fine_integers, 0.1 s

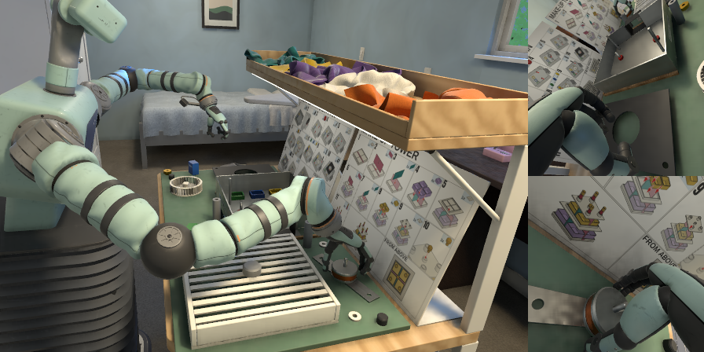R 673 -365 35, 0 0 -100, 97 -25 0, 68, tips 13 -1 104, 18 80 105, 4 79 105. L 498 284 145, 1 0 -100, -64 77 0, 19, tips 14 -17 90, 14 -61 92, 5 -36 62. Base. Camera 296 -978 521, 27 89 -37, 96 -27 4
67325,-36469,3483,24840,19173,26,6759,1268,-68,10431,1768,7965,10531,350,7937,10517,49848,28441,14539,-10671,29472,-2,1899,1374,-1724,9034,1368,-6129,9155,530,-3636,6205,0,0,0

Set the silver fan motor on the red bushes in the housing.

67322,-36406,3201,24849,19182,50,6792,1294,-45,10446,1764,7924,10555,349,7956,10518,49844,28445,14537,-10671,29472,-4,1937,1378,-1717,9034,1332,-6129,9155,532,-3654,6178,1,10,1
